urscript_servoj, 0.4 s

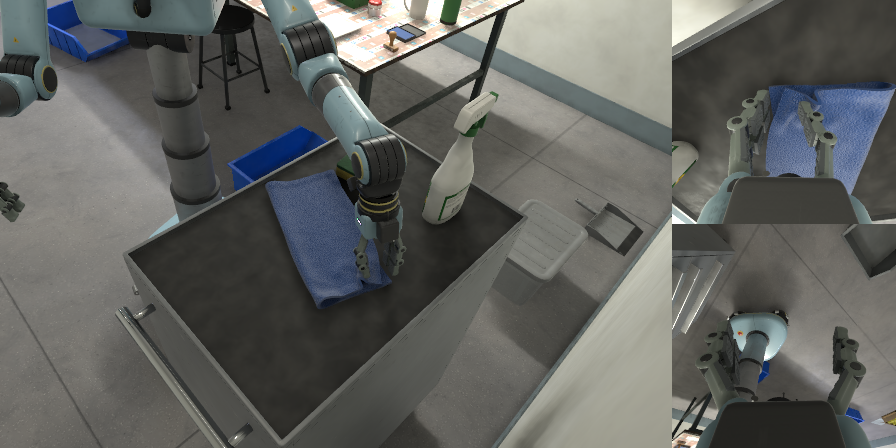R joints 30 0 86 0 -115 0, 516 -241 949, 0 0 -100, 0 -100 0, 104. L joints 61 25 31 9 -84 -1, 632 535 991, 13 12 -98, 36 -93 -6, 36. Torso joints 554. Camera 1144 423 1665, -67 4 -74, -2 100 7
servoj([0.5179, 0.0001, 1.5041, -0.0002, -2.0120, 0.0000]) # right
rq_move(0) # right
servoj([1.0617, 0.4368, 0.5361, 0.1500, -1.4607, -0.0096]) # left
rq_move(166) # left
set_torso([0.554])

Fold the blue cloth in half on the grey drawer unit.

servoj([0.5169, -0.0001, 1.5063, -0.0003, -2.0128, -0.0001]) # right
servoj([0.9895, 0.4750, 0.8167, 0.2172, -1.6698, 0.0229]) # left
rq_move(48) # left
